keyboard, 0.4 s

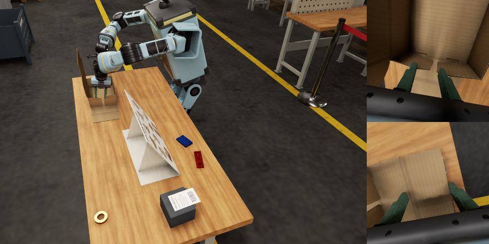R -585 989 1783, -20 97 -15, -28 9 95, 82. L -481 927 1424, -16 99 -4, 96 17 23, 43. Base. Camera 1810, 2 62 79, 100 -3 0

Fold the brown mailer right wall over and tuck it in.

R> r20 s2 k9 e3 l2 x2 L> z3
